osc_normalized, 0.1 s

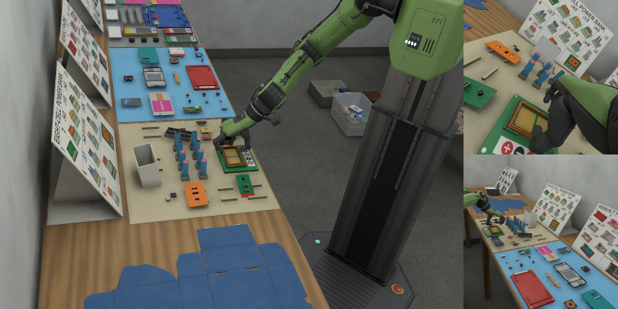R 360 -388 38, 0 -3 -100, 76 -65 1, 31, tips 16 15 108, 16 79 108, 7 44 74, -10 40 66. Base. Camera 1376 312 922, -67 -46 -59, -62 78 10

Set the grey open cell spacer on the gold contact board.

[0.007, -0.049, 0.027, 0.003, 0.001, -0.103, 0.34, 0.000, 0.000, 0.000, 0.000, 0.000, 0.000, 0.000, 0.000, 0.000, 0.000, 0.000, 0.000, 0.000, 0.000, 0.000]
